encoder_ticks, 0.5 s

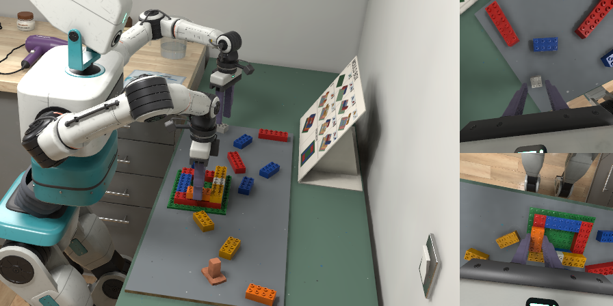R joints 128 16 -122 108 -58 64 74, 388 -53 56, 0 0 -100, -1 100 0, 30. L joints 115 75 -108 107 -82 94 8, 409 396 61, 0 0 -100, -40 -92 0, 48. Torso joints 287. Base. Camera 517 -1508 1024, -3 87 -50, 99 9 9
3503,2228,659,3277,1387,2773,2884,30,3351,2900,820,3267,1110,3113,2136,48,287,0,0,2048

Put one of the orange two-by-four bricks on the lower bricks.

3496,2222,656,3276,1381,2765,2888,20,3351,2899,819,3265,1110,3113,2136,48,287,0,0,2048
